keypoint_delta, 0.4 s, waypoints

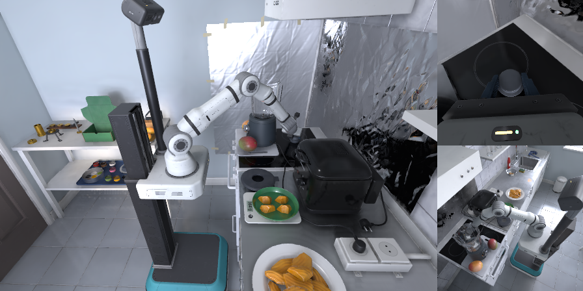R 453 715 1246, 43 70 57, 81 -1 -59, 49. Base. Camera 736, -3 52 85, 100 5 0

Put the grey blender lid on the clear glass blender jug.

R485440475504500495490500509 B500500500
